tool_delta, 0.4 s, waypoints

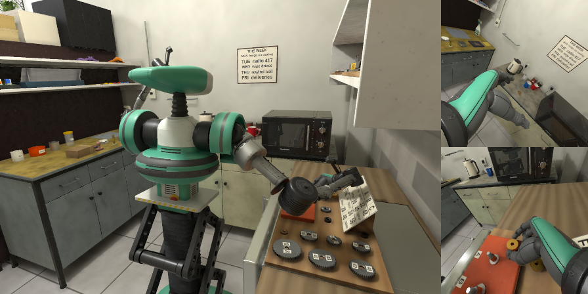R 400 510 1008, -67 69 27, 37 0 93, 17, tips 15 25 124, 15 69 125, 7 45 63, -10 42 56, -22 41 51. L -191 10 1410, 79 41 46, 52 -4 -85, 96, tips 15 12 123, 21 -106 124, 4 -106 125, -13 -107 122, -28 -104 102. Base. Camera 1409, -1 28 96, 100 3 0

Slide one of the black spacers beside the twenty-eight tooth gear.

R532486464500500500509t500493500i500506500m500499509r500498506l500498505 L500500500500500500500 B500500500
